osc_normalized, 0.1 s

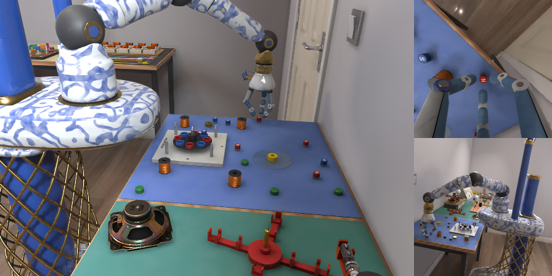R 525 343 39, -1 -1 -100, 97 24 -1, 28, tips 0 -22 146, 20 11 147, -19 11 146. Base. Camera 458 -787 471, -10 89 -44, 99 12 1

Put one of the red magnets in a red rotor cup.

[0.004, 0.003, -0.003, 0.000, 0.000, 0.000, 0.60, 0.000, 0.000, 0.000, 0.000, 0.000, 0.000, 0.000, 0.000, 0.000, 0.000, 0.000, 0.000]
